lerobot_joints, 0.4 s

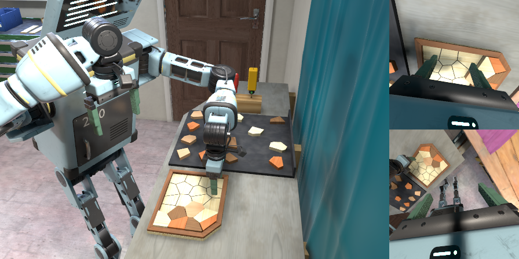R joints 130 35 -77 97 -63 113 -109, 399 -167 447, 0 0 -100, 0 -100 0, 110. L joints 92 28 -92 91 78 -84 89, 495 124 76, 2 1 -100, 42 -91 0, 77. Torso joints 493. Base. Camera 998 -584 877, -54 64 -55, 78 63 -3
{"right_j1.pos": 130.2, "right_j2.pos": 35.1, "right_j3.pos": -77.3, "right_j4.pos": 97.3, "right_j5.pos": -62.7, "right_j6.pos": 113.2, "right_j7.pos": -109.4, "right_grip.pos": 100, "left_j1.pos": 92.4, "left_j2.pos": 27.8, "left_j3.pos": -91.5, "left_j4.pos": 90.7, "left_j5.pos": 78.5, "left_j6.pos": -83.6, "left_j7.pos": 88.6, "left_grip.pos": 70, "t1.pos": 492.6, "forward.pos": 0.0, "left.pos": 0.0, "turn_left.pos": 0.0}

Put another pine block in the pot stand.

{"right_j1.pos": 130.3, "right_j2.pos": 35.1, "right_j3.pos": -77.3, "right_j4.pos": 97.3, "right_j5.pos": -62.7, "right_j6.pos": 113.2, "right_j7.pos": -109.4, "right_grip.pos": 100, "left_j1.pos": 92.2, "left_j2.pos": 42.3, "left_j3.pos": -90.7, "left_j4.pos": 91.7, "left_j5.pos": 79.8, "left_j6.pos": -82.0, "left_j7.pos": 86.1, "left_grip.pos": 70, "t1.pos": 492.1, "forward.pos": 0.0, "left.pos": -0.1, "turn_left.pos": 0.0}
